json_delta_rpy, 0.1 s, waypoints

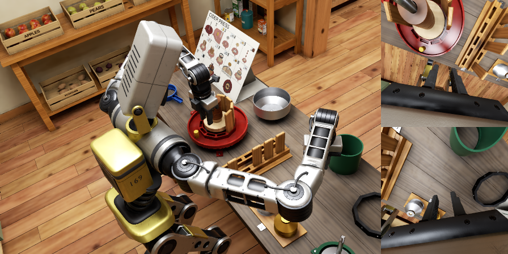R 441 -380 152, 0 1 -100, 65 -76 0, 30. L 295 18 208, 0 1 -100, 0 -100 -1, 30. Base. Camera -253 -817 1139, 36 63 -69, 78 -61 -16

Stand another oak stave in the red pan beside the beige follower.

{"right": {"position": {"x": -0.4, "y": 0.0, "z": -0.2}, "rotation": {"roll": 0.0, "pitch": 0.0, "yaw": 0.4}}, "left": {"position": {"x": -18.6, "y": -67.1, "z": -16.5}, "rotation": {"roll": -0.2, "pitch": 0.2, "yaw": -3.6}}, "base": {"forward": 0.4, "left": 0.0, "turn_left": 0.0}}
